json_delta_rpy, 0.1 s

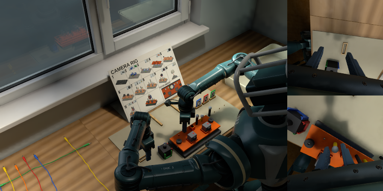R 406 44 97, 0 0 -100, 71 -70 -1, 30. L 393 299 116, 0 0 -100, 100 -9 0, 60. Base. Camera -318 773 1188, 62 -43 -65, -61 -79 -5

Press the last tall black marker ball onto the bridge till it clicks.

{"right": {"position": {"x": 0.6, "y": -3.4, "z": 11.0}, "rotation": {"roll": 0.0, "pitch": 0.0, "yaw": 0.2}}}
